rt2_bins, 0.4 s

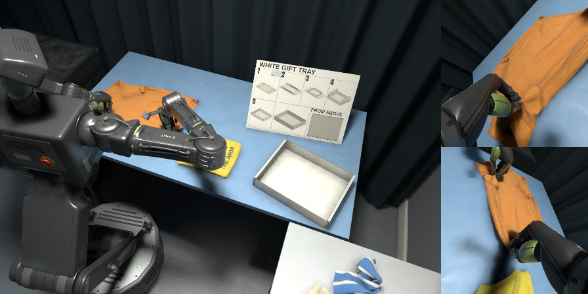R 314 -291 881, -6 -9 -99, 75 65 -11, 0, tips 12 43 124, 21 50 125, 1 52 126, -12 47 122, -27 49 109. L 383 16 836, 3 -1 -100, -92 40 -3, 0, tips 15 -38 125, 22 -52 126, 5 -51 126, -13 -47 122, -28 -49 109. Base. Camera -549 -674 1892, 62 11 -78, 20 -98 1

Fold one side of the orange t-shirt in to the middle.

0 128 128 128 128 128 128 255 128 128 128 128 128 128 128 128 128 128 128 128 128 128 128 123 129 118 128 126 130 255 128 128 128 128 128 128 128 128 128 128 128 128 128 128 128 128 128 128
